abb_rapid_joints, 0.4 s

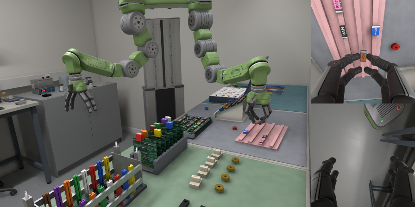R joints 65 -30 74 69 121 147 0, 228 -518 141, 0 0 -100, 57 82 0, 126, tips 18 -74 147, 18 74 147, -18 74 147, -18 -74 147. L joints 8 18 7 82 111 146 145, 508 297 63, -12 15 -98, -82 -57 1, 12, tips 18 14 146, 18 -14 146, -18 -9 145, -18 10 144. Torso joints 820. Base. Camera 1348 -353 425, -95 19 -26, 21 98 -6
T_ROB_R: MoveAbsJ [65.4,-30.4,73.8,68.6,120.8,146.7,0.3], vmax, fine, tool0;
T_ROB_R: g_MoveTo 126.1;
T_ROB_R: Set_thumb [18.4,-73.8,146.7];
T_ROB_R: Set_index [18.4,73.7,146.7];
T_ROB_R: Set_middle [-18.4,73.7,146.7];
T_ROB_R: Set_ring [-18.4,-73.7,146.7];
T_ROB_L: MoveAbsJ [7.8,18.3,6.9,81.5,110.8,146.5,144.5], vmax, fine, tool0;
T_ROB_L: g_MoveTo 12.1;
T_ROB_L: Set_thumb [18.1,14.0,146.3];
T_ROB_L: Set_index [18.4,-14.1,145.9];
T_ROB_L: Set_middle [-18.4,-9.4,144.6];
T_ROB_L: Set_ring [-18.4,10.0,144.4];
Set_torso [819.9];
Set_base [0.0,0.0,0.0];

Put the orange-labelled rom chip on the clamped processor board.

T_ROB_R: Set_middle [-18.4,73.6,146.7];
T_ROB_L: MoveAbsJ [1.4,10.5,15.1,85.4,110.8,152.3,111.2], vmax, fine, tool0;
T_ROB_L: g_MoveTo 0.0;
T_ROB_L: Set_thumb [18.1,10.9,145.2];
T_ROB_L: Set_index [18.4,-8.1,144.0];
T_ROB_L: Set_middle [-18.4,-8.6,144.6];
T_ROB_L: Set_ring [-18.4,9.3,144.5];
Set_base [-0.1,-0.1,0.0];
